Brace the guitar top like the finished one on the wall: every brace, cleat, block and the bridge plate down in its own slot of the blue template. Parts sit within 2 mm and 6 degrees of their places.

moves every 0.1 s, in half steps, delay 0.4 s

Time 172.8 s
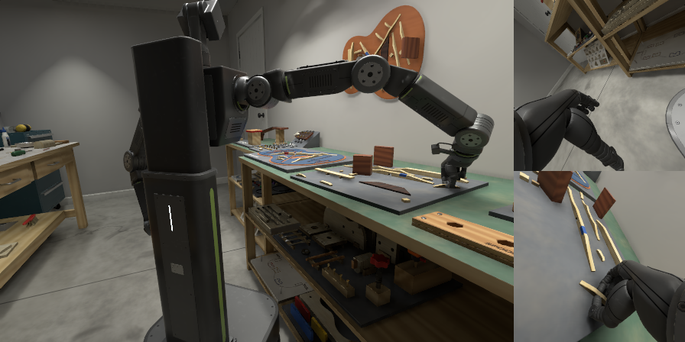C512 R641560437500600500535500594000t515529591i515547592m505537562r492534555l482533550e577477432 L397649524498600507480507402080t513510603i518411604m503410605r489410602l476412586e368544527

Rt501505498i501495498r500500497
Rm500500497l500500498
Rm500500497r500500498
Rr500500498l500500498
hold
Rm500500498r500500498l500501498
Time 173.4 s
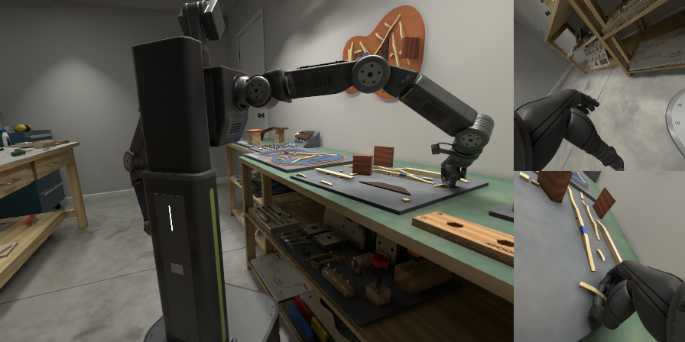C512 R641560437500600500535500594000t515530590i516546591m505537559r492534553l482533548e577477432 L397649524498600507480507402080t513510603i518411604m503410605r489410602l476412586e368544527

hold
R498488502500502500500
R496472506500504500500m500501499r499501499l500501499
R490458519500516500500
R483456539500536500500
R473460558500556500500e478388520
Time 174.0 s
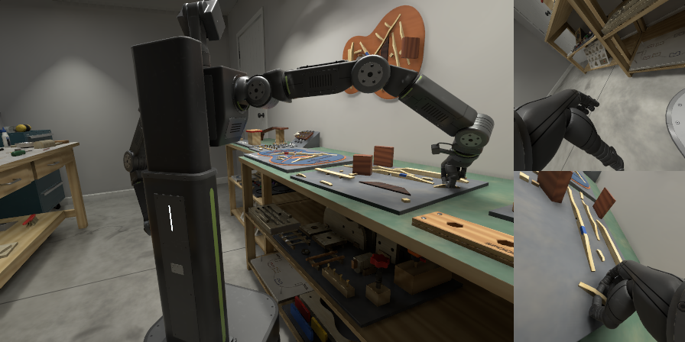C512 R641560438500600500535500594000t515530590i516546592m505537555r492534550l482534545e577477432 L397649524498600507480507402080t513510603i518411604m503410605r489410602l476412586e368544527

R466466571500568500500
R463470577500574500500
R461472579500578500500
R461476577500578500500
R458478575500576502500e457500414
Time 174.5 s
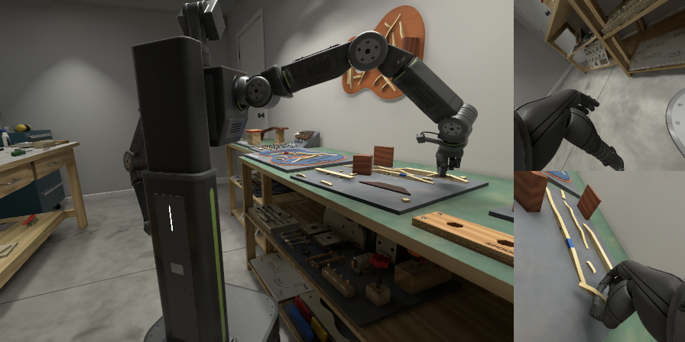C512 R639553445500600500555500584000t515530590i516546592m505538554r491535549l482535544e574463434 L397649524498600507480507402080t513510603i518411604m503410605r489410602l476412586e368544527

R458478575500574504500e467532411
R459474577500576502500e487544441
R463472579500578500500
R465472581498578498500
R465472579498578498500
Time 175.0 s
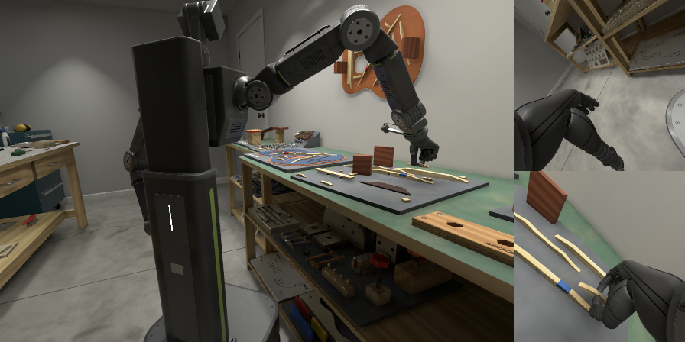C512 R631548461500600500591500541000t515530590i516545592m505538554r491535549l482535544e566449429 L397649525498600507480507402080t513510603i518411604m503410605r489410602l476412586e368544527

R465474577498578498500
R468478572500572500500e546566548
R473480556498560500500e540544555
R478484542498548500500e529502563
R481488537498540500500e520468572
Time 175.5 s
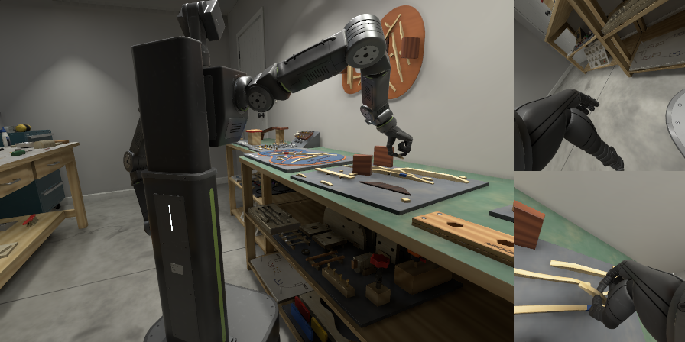C512 R624542479500600500599500485000t515530590i516545592m505538554r491535549l482535544e568459423 L397649524498600507480507402080t513510603i518411604m503410605r489410602l476412586e368544527

R481488537500536500500e515454582
R483492535502530500500e510458571
R488494525e504472547
R493498511e502488522
hold
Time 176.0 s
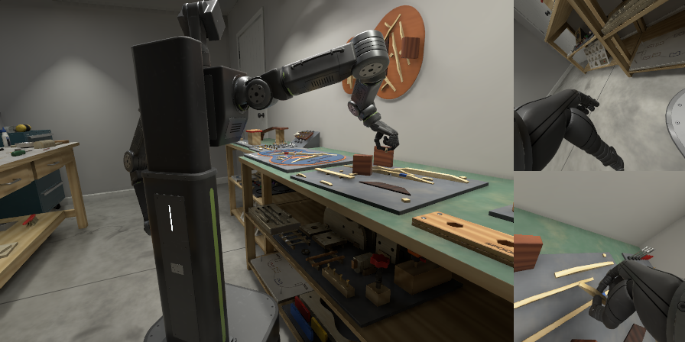C512 R619539489500600499585500447000t515530590i516545592m505538554r491535549l482535544e575465435 L397649524498600507480507402080t513510603i518411604m503410605r489410602l476412586e368544527

R498498498500500500500
R498498498
hold
hold
B504503503
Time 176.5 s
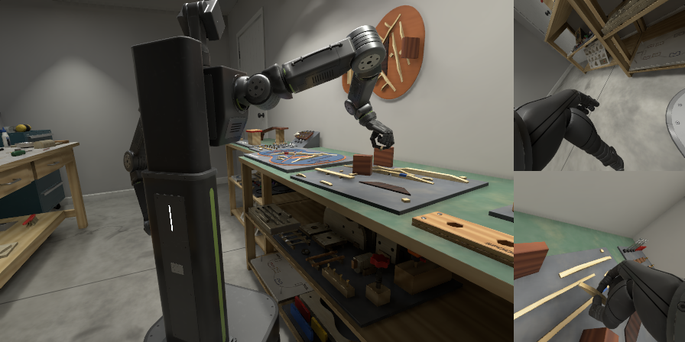C512 R617538493500600500579500438000t515530590i516545592m505538554r491535549l482535544e577459444 L397649525498600507480507402080t513510603i518411604m503410605r489410602l476412586e368544527

Ri501495497r500501499 B512509508
B522517514
B530524520
B537530525
B543534529
B547537532
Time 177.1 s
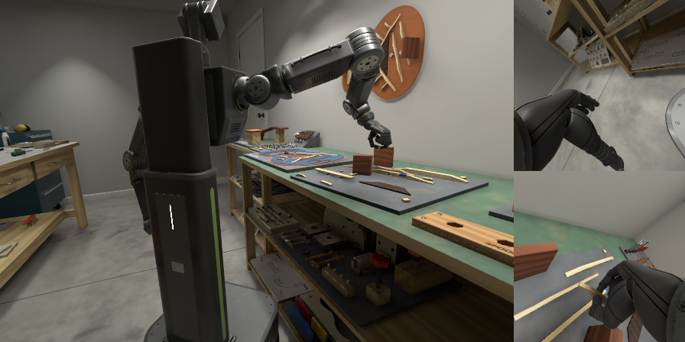C512 R616538499500600501580500440000t515530590i516545592m505538554r491535548l482535544e576459448 L395649527498600508482507402080t513510603i518411604m503410605r489410602l476412586e366544529

B549539534
B550540534
B550540533
B547538532
B542534529
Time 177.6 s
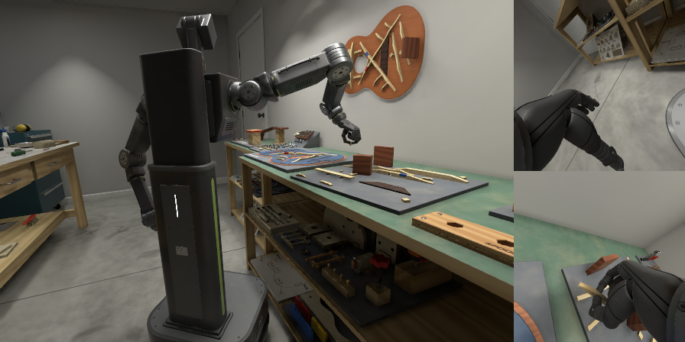C512 R603538545500600500586500449000t515530590i516545592m505538554r491536548l482535544e570459487 L380649549497600507492507401080t513510603i518411604m503410605r489410602l476412586e353544546

B536529525
B529523520
B521516514
B512509508
hold
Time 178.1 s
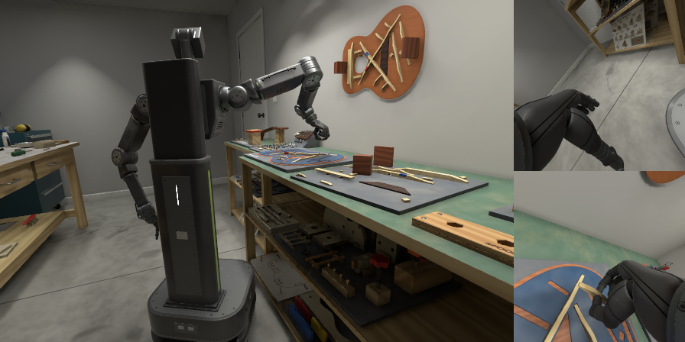C512 R582538595500600500591500459000t515530590i516545592m505538554r491536548l482535544e556459533 L361650572496600506504506400080t513510603i518411604m503410605r489410602l476412586e334544566

hold
hold
hold
hold
hold
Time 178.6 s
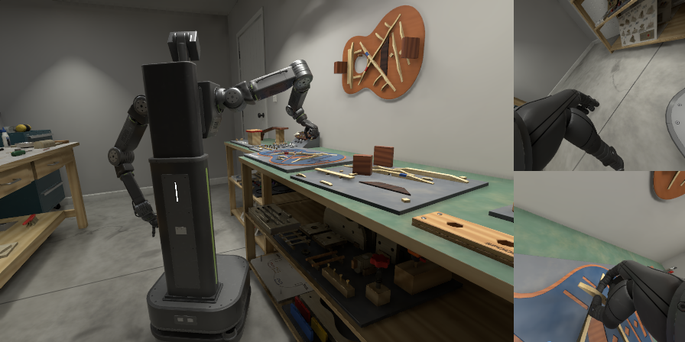C512 R575538609500600500593500463000t515530590i516545592m505538554r491536548l482535544e550459550 L355649578496600506508507401080t513510603i518411604m503410605r489410602l476412586e326544572

hold
hold
R504526498500502500500e499498518
R510554499e497498538
R514578499500504500500e496502554
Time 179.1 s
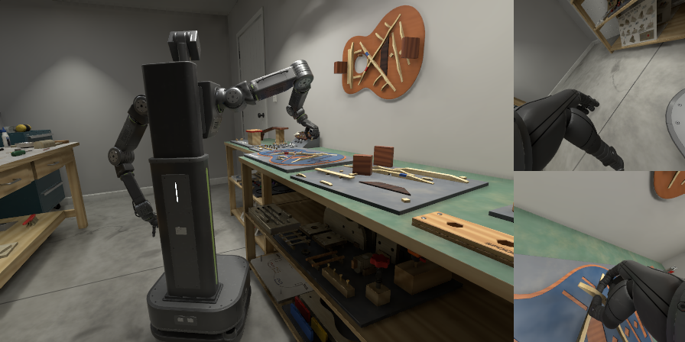C512 R575538609500600500593500463000t515530590i516545592m505538554r491536548l482535544e550459550 L355649578496600506508507401080t513510603i518411604m503410605r489410602l476412586e326544572

R514582499e493504564
R510572497e496512552
R506556499502502500500e499518536
R502532498e501514516
Re501510506
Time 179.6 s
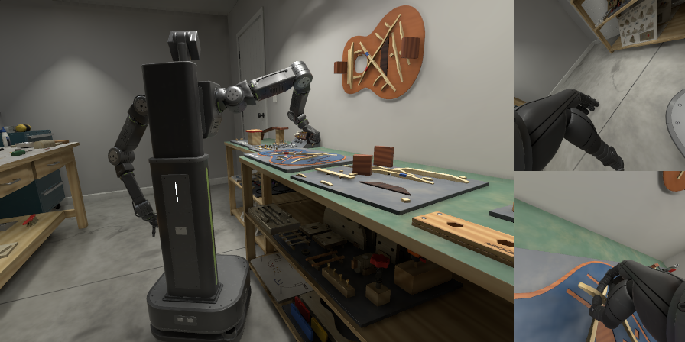C512 R577547609500600499592500461000t515530590i516545592m505538554r491536548l482535544e550459556 L355649578496600506508507401080t513510603i518411604m503410605r489410602l476412586e326544572

R498504498
hold
hold
hold
hold
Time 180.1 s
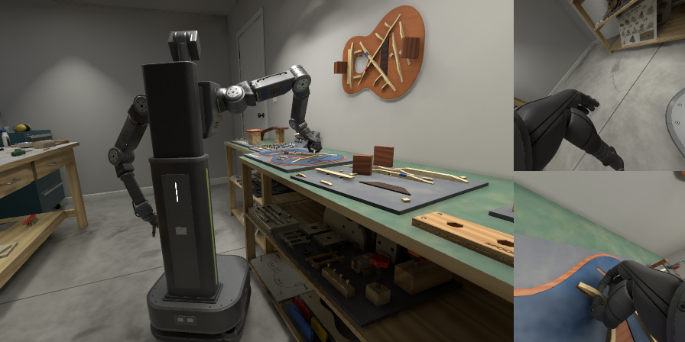C512 R578557609500600500592500460000t515530590i516545592m505538554r491536548l482535544e549462563 L355649578496600506508507401080t513510603i518411604m503410605r489410602l476412586e326544572

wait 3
R500498498500502498500
R500500498
R498502498
R498504498
R498506498
hold
hold
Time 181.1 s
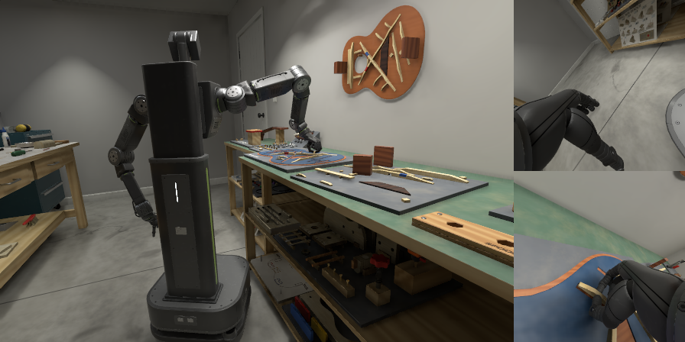C512 R579557609500600500591500459000t515530590i516545592m505538554r491536548l482535544e549462563 L355649578496600506508507401080t513510603i518411604m503410605r489410602l476412586e326544572

hold
hold
hold
hold
Rt501502499i500497498
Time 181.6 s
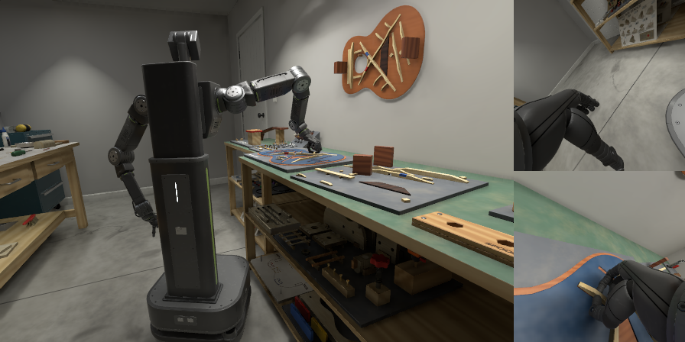C512 R578558609500600500591500459000t515530590i516545592m505538554r491536548l482535544e549463564 L355649578496600506508507401080t513510603i518411604m503410605r489410602l476412586e326544572

Rt500500499i500499500
Rt500499500i500501500
Rt500498500i500502500
Rt500498500i500503500
Rt500497500i500504500
Rt500496500i500505500
Rt500498500i500505500
Rt500501500
